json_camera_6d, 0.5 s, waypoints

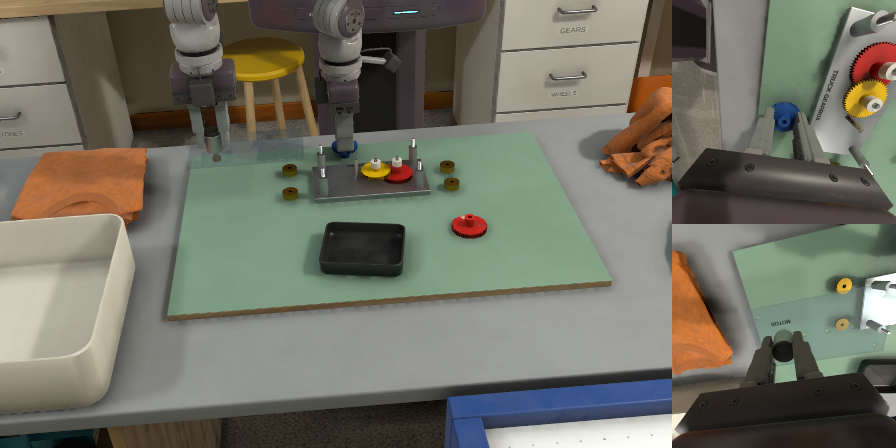R -195 -138 1234, 5 80 60, 100 -8 2, 27. L 14 -149 1356, 5 80 59, 7 59 -80, 28. Base. Camera 1493, -5 -80 -59
{"right": {"position": [-0.195, -0.138, 1.234], "rotation": [-0.068, -0.592, 0.803, 0.996, -0.082, 0.024], "gripper": 0.027}, "left": {"position": [0.014, -0.149, 1.356], "rotation": [0.996, -0.081, 0.032, 0.074, 0.589, -0.805], "gripper": 0.028}, "base": [0.000, 0.000, 0.000]}

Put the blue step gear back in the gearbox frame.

{"right": {"position": [-0.195, -0.139, 1.233], "rotation": [-0.068, -0.592, 0.803, 0.996, -0.082, 0.024], "gripper": 0.018}, "left": {"position": [0.014, -0.149, 1.356], "rotation": [0.996, -0.080, 0.032, 0.073, 0.588, -0.805], "gripper": 0.009}, "base": [0.000, 0.000, 0.000]}
